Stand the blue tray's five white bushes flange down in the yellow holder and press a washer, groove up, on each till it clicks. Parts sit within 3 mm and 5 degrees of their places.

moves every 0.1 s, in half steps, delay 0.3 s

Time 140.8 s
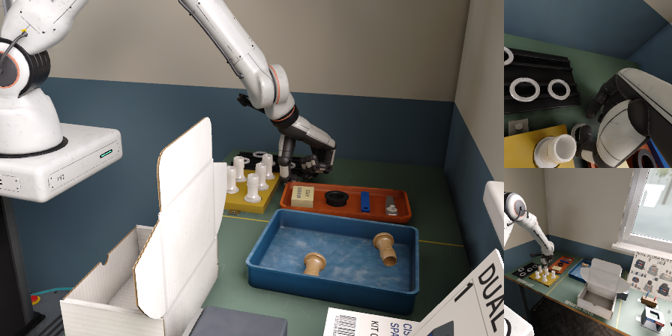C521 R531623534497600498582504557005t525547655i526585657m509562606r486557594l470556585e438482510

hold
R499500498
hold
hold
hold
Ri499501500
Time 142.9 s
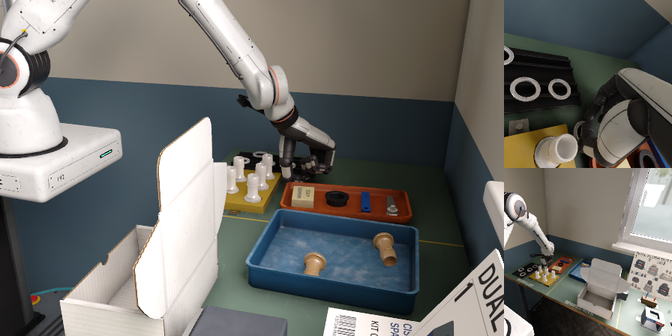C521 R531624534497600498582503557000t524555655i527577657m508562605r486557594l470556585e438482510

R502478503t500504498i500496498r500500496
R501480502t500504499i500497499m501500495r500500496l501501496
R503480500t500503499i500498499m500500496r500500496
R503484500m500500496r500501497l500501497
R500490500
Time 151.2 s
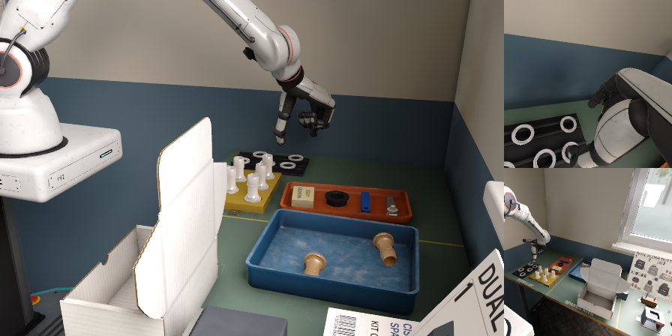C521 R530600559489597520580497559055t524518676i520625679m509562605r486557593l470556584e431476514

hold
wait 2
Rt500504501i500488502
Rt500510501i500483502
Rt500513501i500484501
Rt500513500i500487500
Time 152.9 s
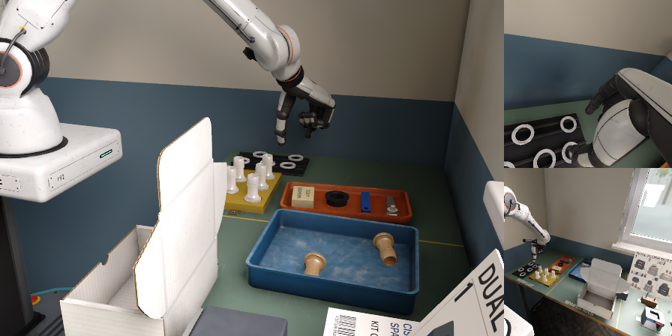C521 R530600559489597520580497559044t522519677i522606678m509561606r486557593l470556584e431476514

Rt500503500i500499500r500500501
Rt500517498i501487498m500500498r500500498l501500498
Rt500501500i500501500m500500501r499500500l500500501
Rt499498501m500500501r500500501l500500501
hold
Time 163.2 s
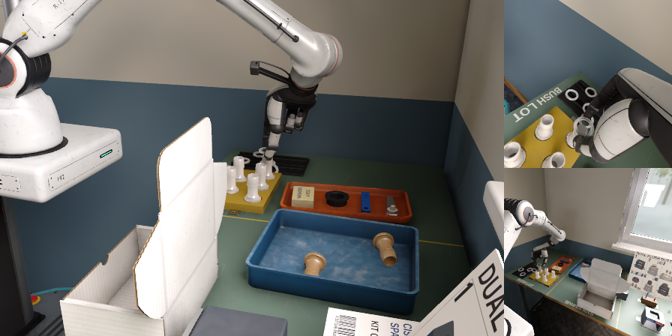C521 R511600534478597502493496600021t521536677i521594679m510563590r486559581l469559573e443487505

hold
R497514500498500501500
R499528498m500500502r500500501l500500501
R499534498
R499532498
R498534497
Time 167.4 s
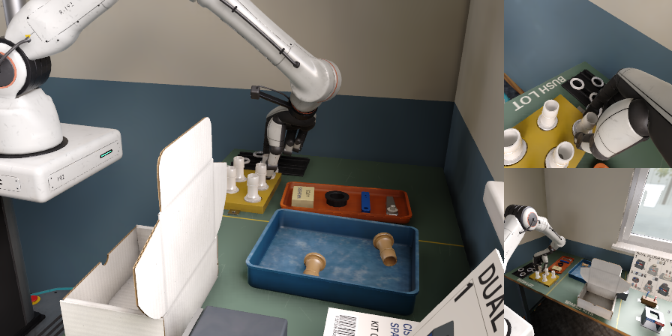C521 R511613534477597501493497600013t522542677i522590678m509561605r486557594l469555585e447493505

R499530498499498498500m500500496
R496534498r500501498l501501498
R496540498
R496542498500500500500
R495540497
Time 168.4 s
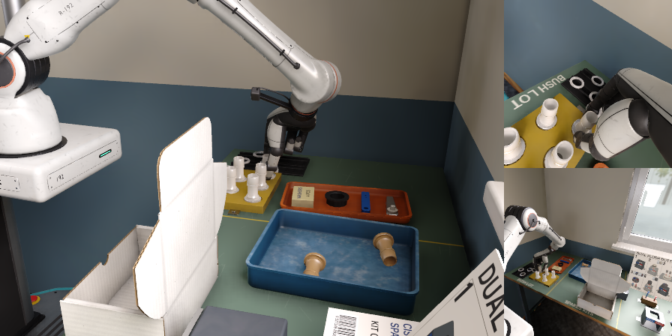C521 R511614534477597501492497600011t524542676i523587677m509562597r486558587l470557578e448494505

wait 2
Rt499502500
Rt500501500i500499500
Rt500499500i500501500
Ri500501500
Rt500498500i500502500
Rt500497500i499503500
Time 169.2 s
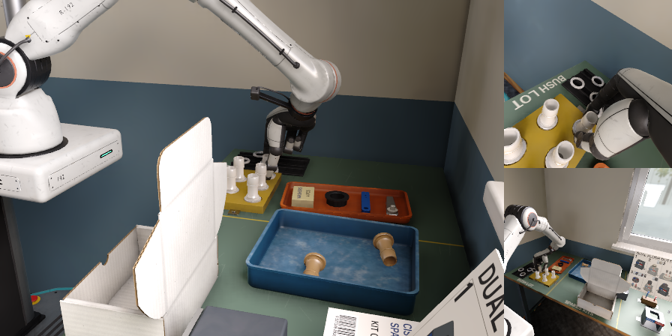C521 R511613534477597501492497600012t523542677i522588678m509562597r486559586l470557578e447493505

Rt500493500i499508500m500500501r500499501l500500501
Rt499486500i499513500m500500503r500500503l500499502
Rt499486500m500500503r500498504l500498504
R499498498i500506500m500500503r500498504l501498504
Rt499494500m500500503r499500503l500500502
Rm500500503r500500503l500500502
R499492498t499499500m500500503l500500502
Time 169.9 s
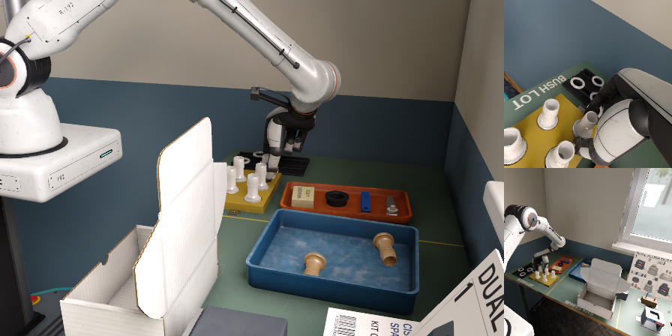C521 R511613534477597501492497600030t522530676i521601678m509562600r486558589l470556580e447493505

R497456500m500500503r500500502
R495418504497502502500t500504500
R476410519492506506500
R454432539489508509500t501504500
R447474565489504506500
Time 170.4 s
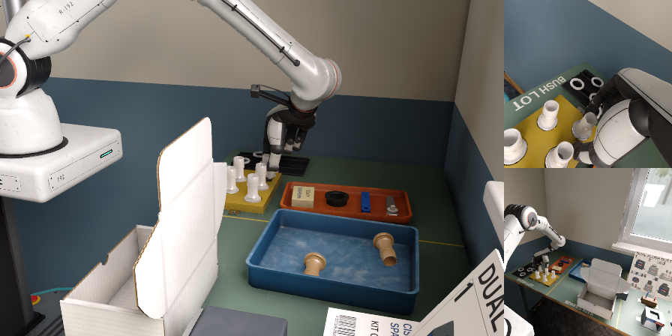C521 R511610534477597501492497600036t521525676i521603678m509562604r486557593l469555584e446492505

R450514582494500499500
R456544590504494492500
R463552582510490484500
R471552566512490480500
R477544546514492482500
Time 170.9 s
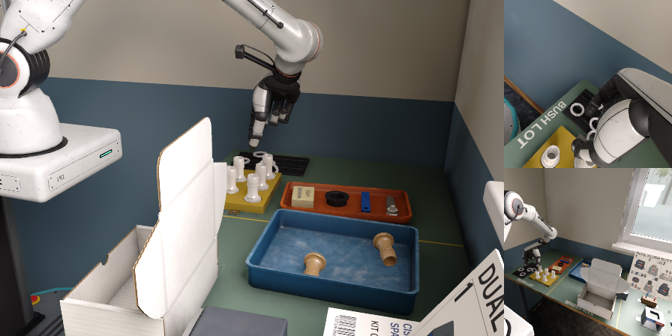C521 R501598547474596494496505600032t521529676i521603678m509562605r486557594l469555584e436480512

R487526523510494487500
R495510507
hold
hold
hold
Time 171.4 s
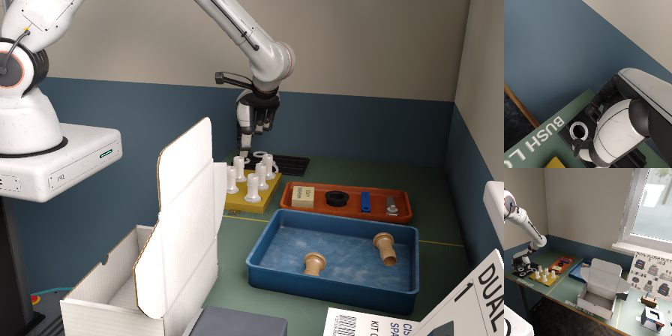C521 R494610563487599501488498599031t522530676i521603678m509562605r486557594l469555584e434479518

R499498498
R499508498
R499526498501500502500
R499534498
R500526500
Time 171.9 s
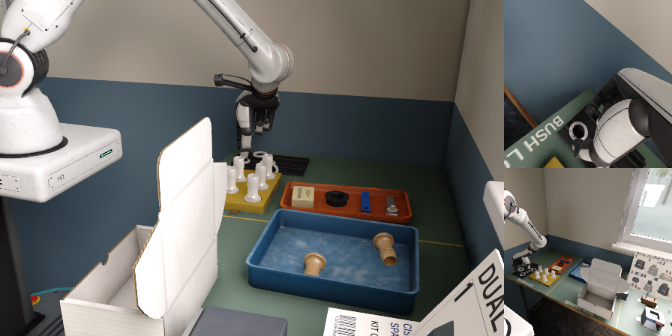C521 R495611563488599502488497599031t522530676i521603678m509562605r486557594l469555584e434479518

R499514498
hold
hold
R497500500
hold
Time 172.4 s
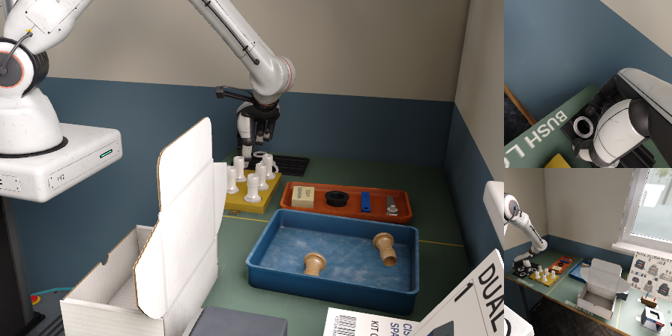C521 R495617563487599502488497599031t522530676i521603678m509562605r486557594l469555584e438483518

hold
Rt500501500i500497500
R497502500t500503500i500495500
hold
Rt500504500i500494500
Rt500505500i500494500
Rt499500500i500493500
Ri500492499
R499496496i500491499
R499464483498500497500t500501500i500491499
R497426467i500494500
R494408441499502496500i500495500
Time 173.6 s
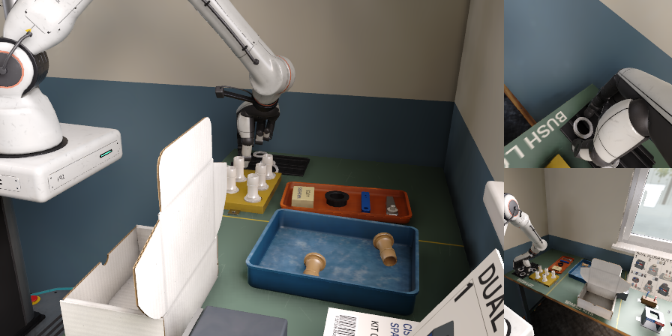C521 R495617563487599502488496599030t521529677i521599679m509562605r486557594l469555584e438483518

R492416415i500495500
R490438396498502501500i501494500
R490464391499504506500i501494500
R494498408501504507500i501494500
R500522432i500494500
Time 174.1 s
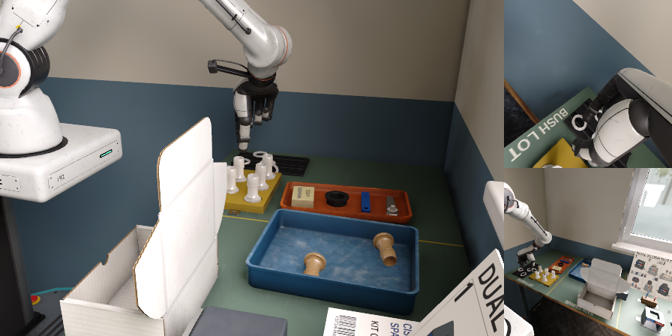C521 R494599548491600502489497599023t521530677i522587678m509562605r486557594l469555584e427474512

R500522462498500504500i500494500
Ri501494500
R497498500498500501500t500506500i500497499
R497498500t500511499i501494498m500500498r500501498l501501498
Rt500507500i500499500m499500500r500501500l501500500
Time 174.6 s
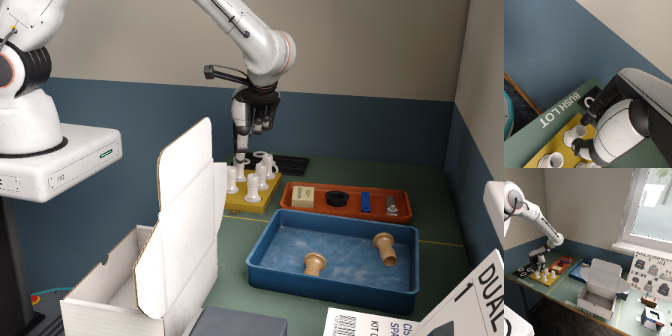C521 R493600530487599503492496600018t521530677i523577679m509562605r486557594l469555584e428474504

Rt500507500m500500501r500500501
Rt500505500l500500501
Rt500507500
Rt500506500
Rt500506500
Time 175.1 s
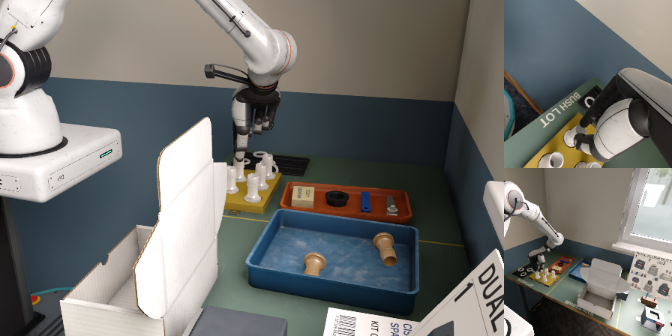C521 R493600530487599502492497600006t521541677i523574678m509562605r486557594l470555584e428474504

R497498500t500505500i500505500
R496484521497506500500t500498500i498514500
R494468548494512499500t500491500i498519500
R495478575492516499500t500485500i498520500
R499506592493522498500t500484500i499517500
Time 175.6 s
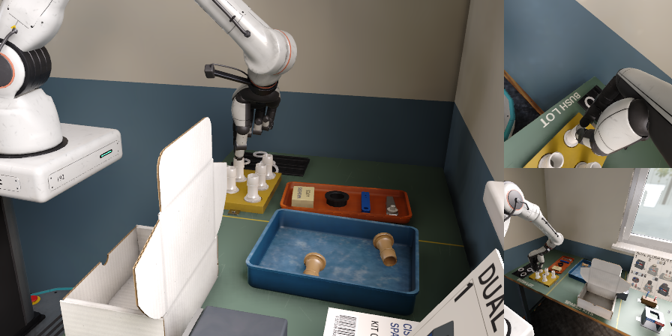C521 R493600530487599502492497600000t522549677i523574678m509562606r486557594l470556584e428474504

R504536596499526498500
R505554588505528496500
R505560568509524495500
R505552545510518497500
R503532523508512497500
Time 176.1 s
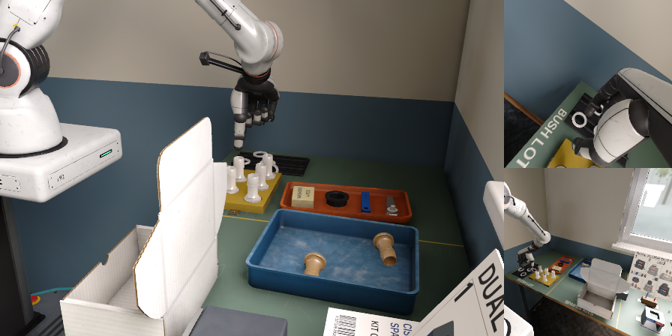C521 R494599550487599499509503600029t521532677i521602678m509562606r486557594l470556584e423471512

R501512507
hold
hold
R498516497502500499500
R498532497
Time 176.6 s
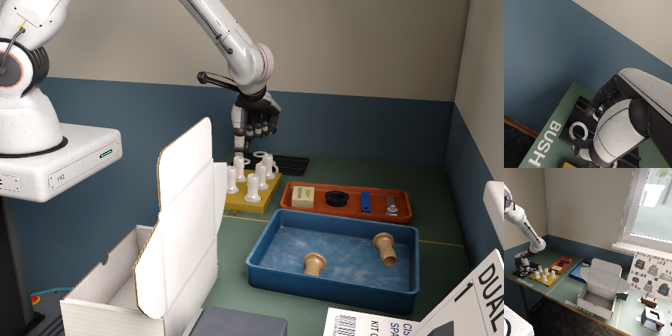C521 R495611562488599505523498597031t521530677i521603678m509562606r486557594l470556584e428474515

R498532497502500499500
R499520498
R499508498
hold
hold
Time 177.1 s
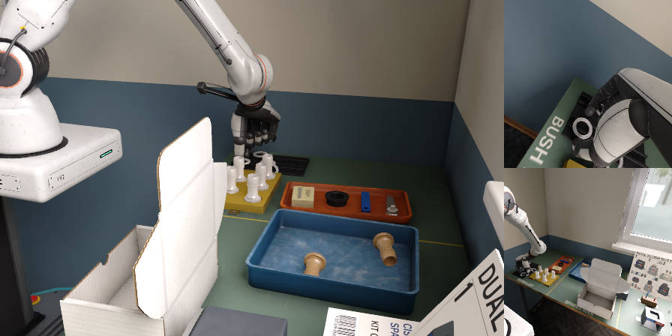C521 R495616561489599506523497597031t521530677i521603678m509562606r486557594l470556584e431476515

hold
Rt500507500i500494500
hold
Rt500506500i500494500
Rt500504500i500494500
Rt500504500i500493500
Rt500501499i500496499r500500499
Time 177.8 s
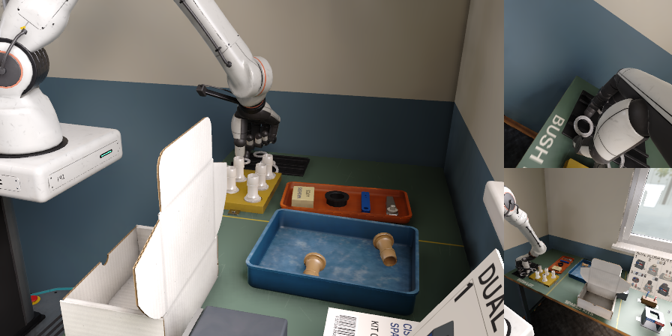C521 R495617561489599506523496597023t522536677i521598678m509562606r486557594l470556584e431477515

Rt500505499i501493498m500500497r500500497l500500498
Rt500509498i501490497m500499495r500500496l501500496
Rt501511498r500500496l501501496
Rt501508499i501495499m500500495r500500496l501501496
Rt500505499i500498499m500500495r500500496l501501497
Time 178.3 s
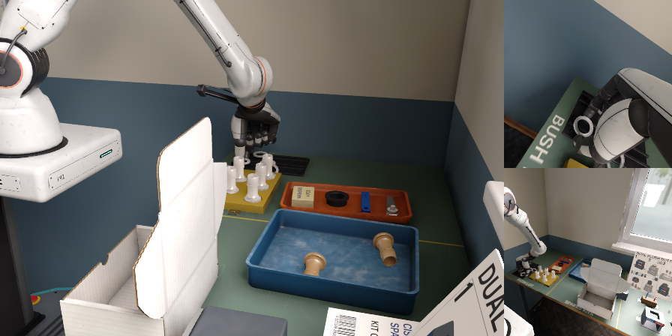C521 R495617561489599506523496597021t521536677i522595678m509562604r486557592l470556583e431477515

Rm500500496r500501496l500501497
Ri500496499m500501496l500501497
R498476494502498499500t501504499r499502498
R498436484503492498500
R496412460503486498500i501495499
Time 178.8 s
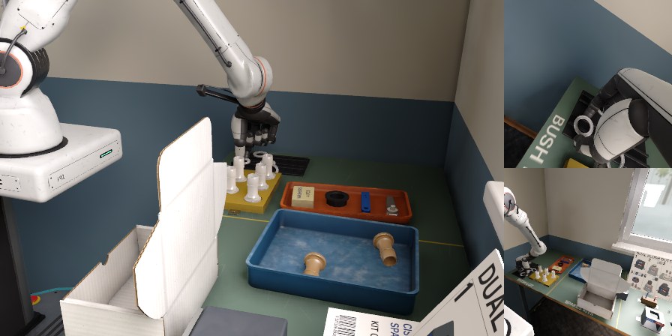C521 R495617561489599506523497597020t521537677i521596678m509561596r486558586l470557577e431477515

R493414432502480499500t501505499i501494499r500501499
R491432408501476502500t500506499i501493499m500501498r500501498l500500499
R492454392498472504500t500508499i501492499m500501497r500501497l500501498
R493486397497474505500t500509498i501492498m500501497r500501497l500501498
R495516420495478504500t501510498i501491498m500500497r500501497l500501498
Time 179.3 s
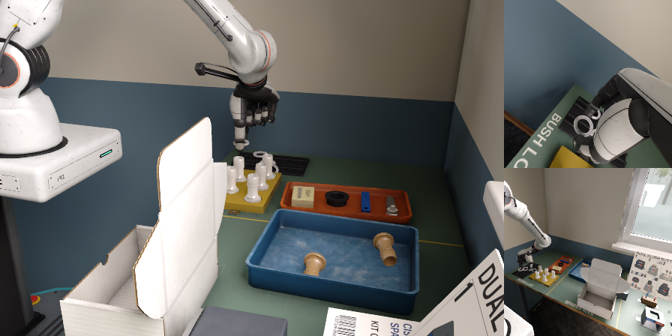C521 R494600551491599507511494599021t522537676i522596678m509563594r486559584l470558576e423471511

R499526450495484504500m500500498
R500516477r499501498
R498504494
Rt501506499i501494499
Rt500503499i500496499m500500501r500500501l501500501
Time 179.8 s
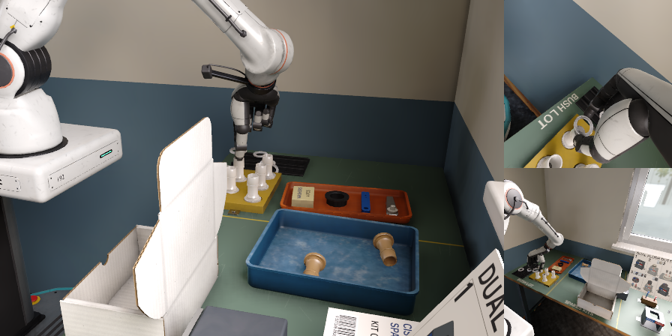C521 R493599531489599504493495600021t521538677i522595678m510563590r486560580l469559573e427473504

R499506498m500500503r500499502l501499502
R499520496497500500500m500499504r500499503l501499503
R501530494r500499503
R500532497497500500500
R499532498
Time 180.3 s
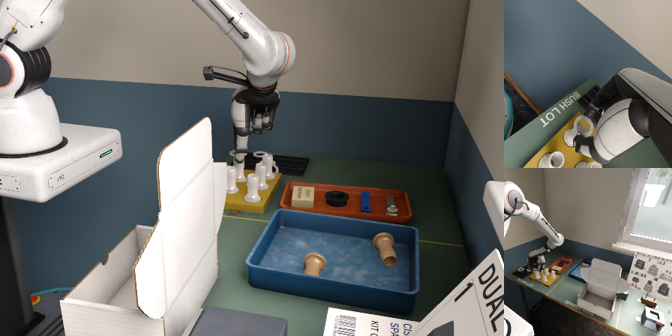C521 R493601530488599503492496600022t521536676i521595678m510563591r486560581l469559574e428474504

R497534500t501505499m500500501l501499501
R497530500
R499524498
R499514498t500504499m499500501
hold
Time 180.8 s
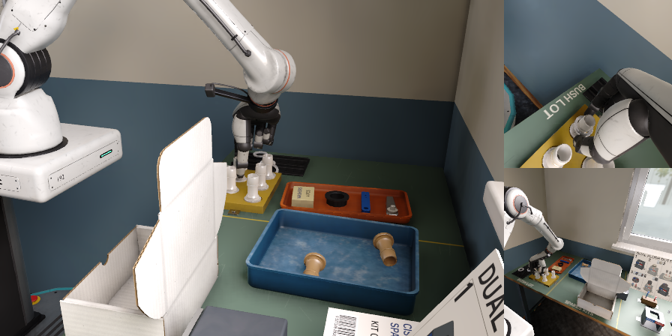C521 R494609529487599501492498600021t521537676i521596678m510562593r486559584l469558576e432478503

hold
R497498500
hold
Rt500502500i500498500
Rt501500500i500499500
Rt500499500i500501500
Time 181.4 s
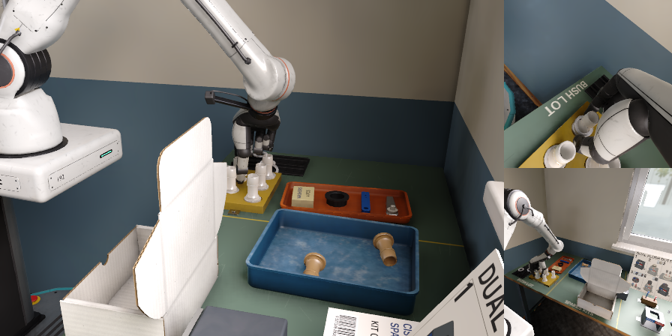C521 R494613529488599501492498600021t522537676i521596678m509562594r486559584l469557576e434479503

Rt500498500i500502500
Rt500498500
hold
Rt500499500i500501500m500500503r500500503l500499502
Ri500501500m500498505r500497505l500499506
R497496500t500499500i500501500m500498506r500497505
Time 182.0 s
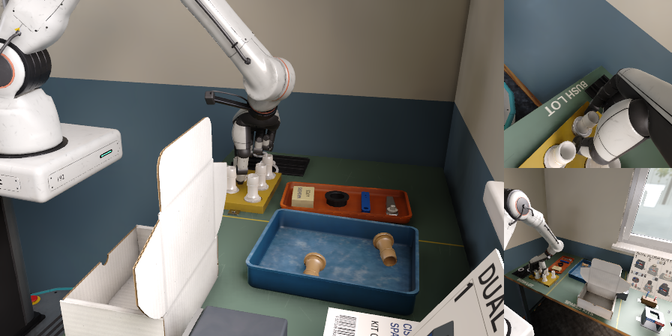C521 R494613529488599501492498600024t522535676i521598678m509562595r486559584l469557576e434479503

R494492499m500499505r500498504l501499505
R494490499r500500503l501500502
Rm500501503r500500503l501500502
Rr500501502
Rm500501502r500501502
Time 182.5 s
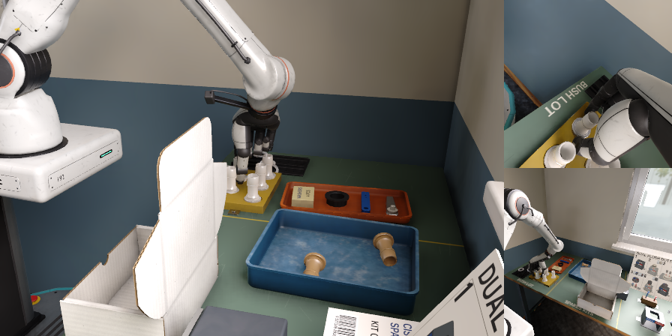C521 R494613529488599501492498600025t522534676i521600678m509560600r486556590l469556582e434479503

Rm500501502
Rt500504501i500494500m500501502
Rt500510501i500489500
Rt500503499i500496499m500501500r500500499l500500499
Rt500505499i500495499m500500496r500500496l500500497
Rt500504500i500497500m500500501r500500501l501500500
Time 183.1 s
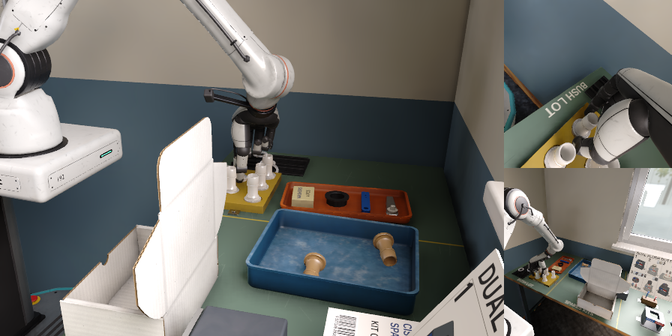C521 R493612529488599501492498600023t522535677i522597678m509561605r486557594l470556585e433478503

Rt500503500i500496500m499500500r500500501l501500500
Rt500502499m500500498r500501498l501500498
Rt499500500i499500500m500500501r500500501l500500501
R497504500t500503500i500497500m501500500r500500499l500499500
R497514500t500499501i500500501m500500503r500500502l500500502
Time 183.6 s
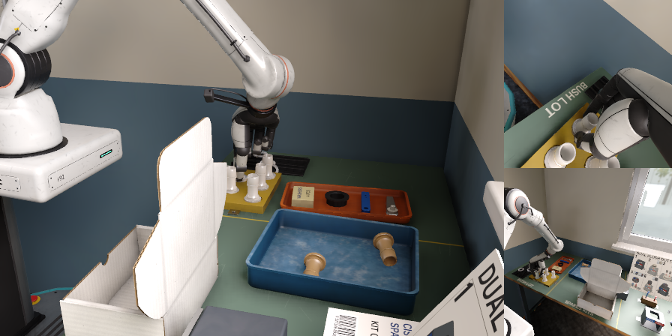C521 R493612529488599501492498600011t522543676i522589678m509562604r486557593l470556584e433478503

R497520500t500501500i500498500m499500501
R497528500t500502499i500497499m499500498r500501498l500501498
R497536500m500500496r500500496l501501497
R498544497t499504500i500499500m500500496r500500496l501500497
R496546495i500499500m500500496r500501497l500500497
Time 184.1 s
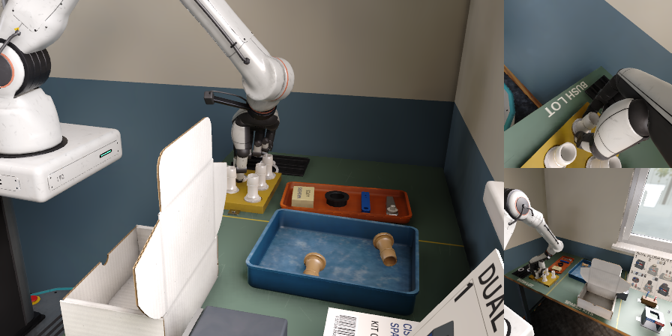C521 R493613530488599501492498600010t522543676i522588678m509561605r486557593l470556584e434479503

Rt499505500m500500497r499501497
R495540497m500500497
R495528497l501500499
R495514497
R496502498
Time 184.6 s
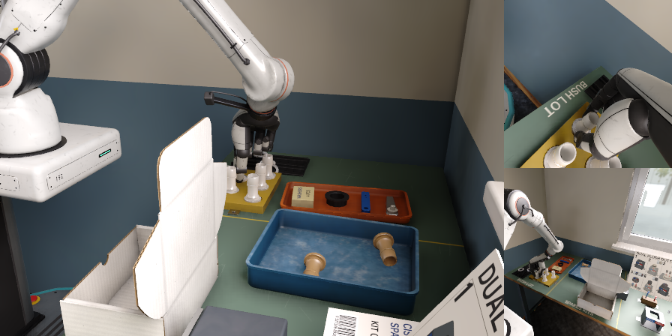C521 R494613530488599501493498600010t523543676i523588677m509562599r486558587l469556579e435479503

R496498498i500496500r500501499
hold
hold
R497500500t500502499i500497499
Ri500498499m500500501r500500501l500500501
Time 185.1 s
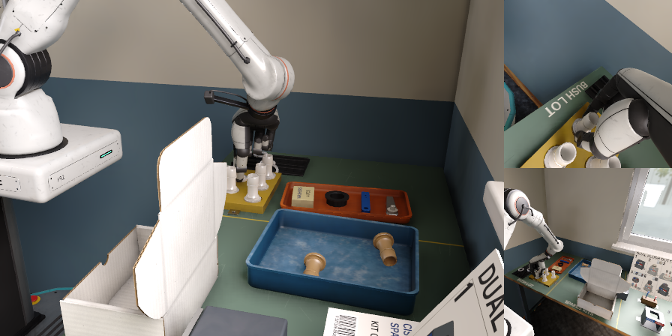C521 R493613529488599501492498600009t522544676i522588678m509562597r486558586l470557579e434479503

R497504500t500501500m500500502r500499502
R496508498t500501500i500499500m500500503r500499503l501500502
R496516498t500502500i500498500
R496528498t500503500m500500501r500501500l501500500
R496538498m500500499r500500499
R496546498t500502500
R496550498t499502500m500501500
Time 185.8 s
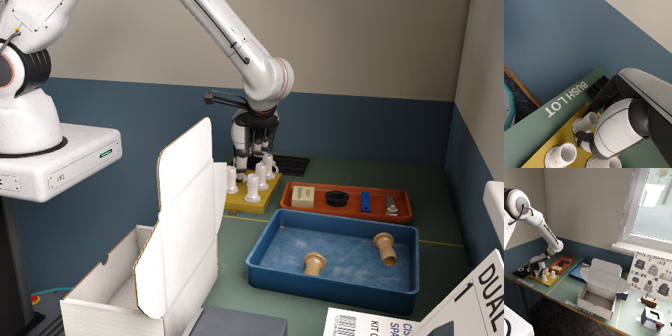C521 R493613530488599501492498600009t522544676i522587678m509562599r486558589l470556580e434479503

R495550497m500500501r500500501l500500501
R495542497t499504500i500498500r499500500
R495530497m500500499r500500499l500500499
R495516497
R495504497t499503499m500500498r500501498
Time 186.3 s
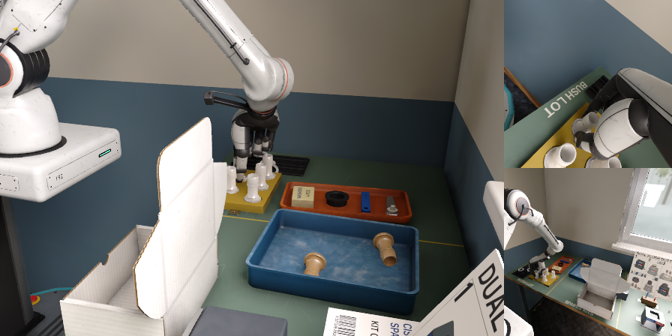C521 R493613530488599502493498600010t523543676i523586677m509562600r486558589l470556580e435479503

R496498498t499502499i499498499
R496498498i500498499m499500500r500500501
Rt500501500i500499500m500500502l501500501
Rr500499502
Rt500502500i500498500r500500501l501500501
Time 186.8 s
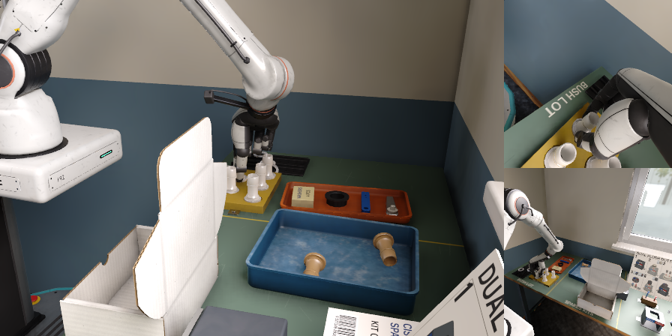C521 R493613529488599501492498600009t522544676i522587678m509562598r486559587l469556579e434479503

hold
Rt500501500i500499500
Rt500499500i500501500
hold
Rt500498500i500502500
Rt500497500i499503500
Rt500496500i499504500
Rt500490500i499509500m500500502r500500502l500500501
Rt500488500i500512500m499500503r500500503l500500502
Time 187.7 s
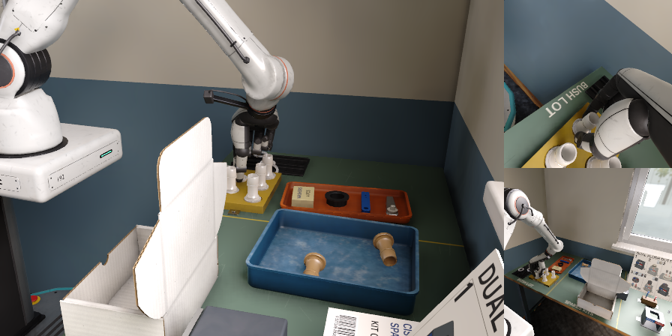C521 R493613529488599501492498600012t521543677i522589678m509562600r486558589l470556580e434479503

Rt500492500m499500503l500500502
Rm500500503r500500503l500500502
Rr500499502l500500502
Rm500500502
R497474500502502499500l501499501
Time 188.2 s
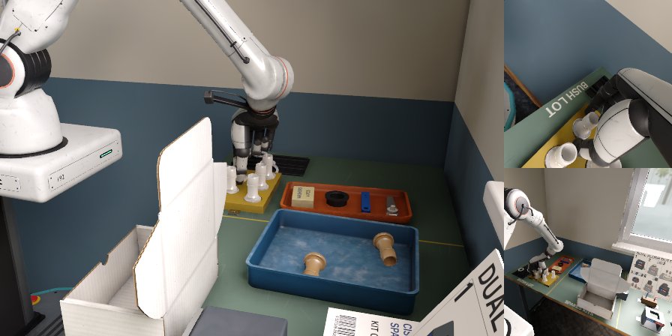C521 R493613529488599501492498600030t521531677i522602678m509562603r486558591l469556582e434479503

R497430500502508499500
R507404512502522499500
R522410538503538498500
R535440567506548498500
R538476590506552501500
R533508601505552503500
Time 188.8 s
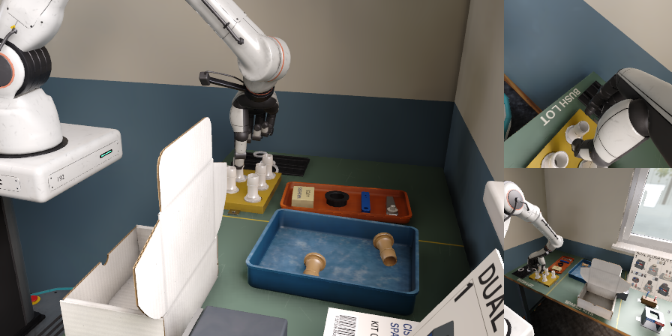C521 R494601530489599503500497600031t521530677i522603678m509562605r486557593l470555584e426473504

R530528606508552504500
R523544601507552505500
R521556595506552508500
R517558583505546506500
R508556562504538505500
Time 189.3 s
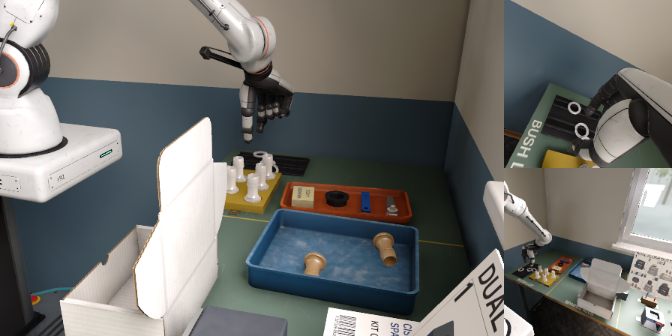C521 R503595552490599510541495591031t521530677i522603678m509562605r486557593l470555584e420469511

R502540539502524503500
R500518516
R501504502500504497500
R499498498
hold
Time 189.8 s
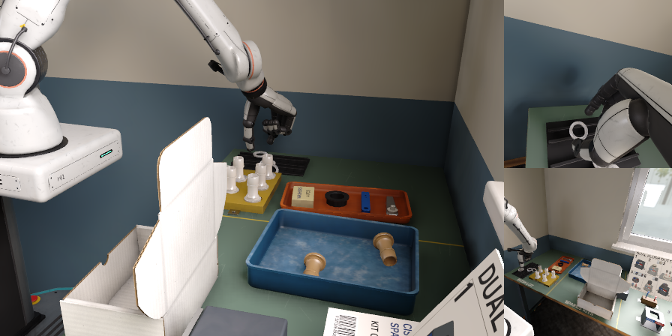C521 R507609574487597518574498567031t521530677i522603678m509562605r486557593l470555584e425473521

hold
hold
hold
R499498498
hold
